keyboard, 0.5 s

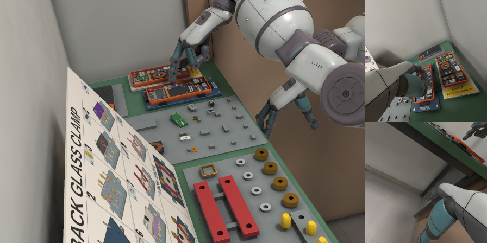R 227 731 1050, 9 100 2, -99 9 -4, 119, tips 21 -14 152, 30 130 154, 6 130 154. L -8 513 1042, 1 100 -1, 87 0 49, 0, tips 45 -96 117, 40 -136 150, 7 -50 80. Base. Camera 1407, -6 54 84, 99 11 0

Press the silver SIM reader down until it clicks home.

L> a15 f11 w9 q3
